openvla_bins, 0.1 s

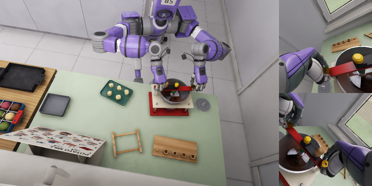R 110 -41 991, -8 52 85, 31 82 -48, 22, tips 15 27 124, 21 63 125, 4 64 125, -12 58 122. L 314 -37 1006, -8 53 85, -30 -82 49, 21, tips 14 -28 124, 21 -64 126, 3 -64 125, -12 -59 122. Base. Camera 1034, 7 -53 -85

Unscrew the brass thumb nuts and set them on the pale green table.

129 128 128 128 126 121 20 128 119 131 129 133 130 128 130 130 128 128 128 128 128 128 128 124 121 19 127 136 130 128 122 130 127 126 129 128 128 128 128 128 128
